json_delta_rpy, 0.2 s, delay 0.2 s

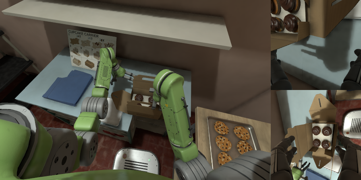R 416 -68 232, 37 -2 -93, -93 4 -37, 116, tips 19 -66 146, 18 66 147, -18 66 146, -18 -66 146. L 581 153 91, -2 -34 -94, 4 94 -34, 126, tips 18 101 127, 18 -103 128, -18 -102 129, -18 102 129. Base. Head 8 57. Camera 102 10 754, 54 8 -84, 14 -99 0

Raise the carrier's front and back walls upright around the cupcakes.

{"right": {"position": {"x": 14.5, "y": -0.2, "z": 0.1}}, "left": {"position": {"x": -8.2, "y": 0.9, "z": -0.9}}}
